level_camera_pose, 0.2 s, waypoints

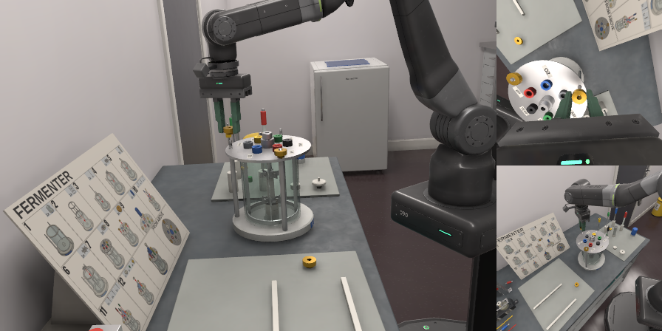R -65 259 1038, 0 100 0, -91 0 41, 27. Base. Camera 512, -3 32 95, 100 8 0
R484565510500600500409500541027 B500500500

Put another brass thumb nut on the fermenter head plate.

R484566510500600500409500540021
